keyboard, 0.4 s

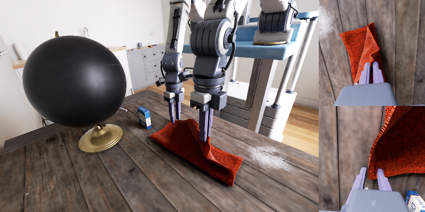R 38 359 552, 0 100 0, -77 0 -63, 24. L 101 272 323, 0 100 0, -77 0 -63, 5. Camera 381, -4 46 88, 100 9 0

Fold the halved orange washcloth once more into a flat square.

R> a2 f2 s2 x16 L> x5
